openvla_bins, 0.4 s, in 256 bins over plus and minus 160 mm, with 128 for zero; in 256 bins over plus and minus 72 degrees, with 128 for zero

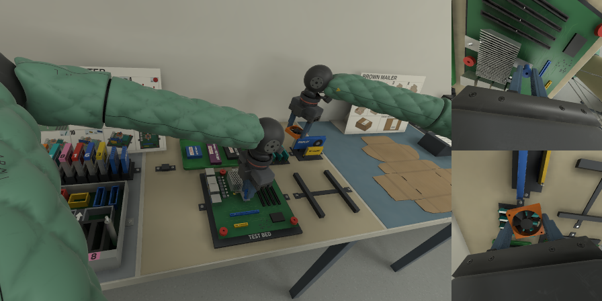R 276 -78 855, -14 76 63, 56 59 -59, 59. L 67 122 660, -14 76 64, 43 63 -65, 18. Base. Camera 1380, 14 -76 -64

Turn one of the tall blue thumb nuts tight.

128 128 128 128 128 128 123 128 128 128 138 73 82 76 128 128 128
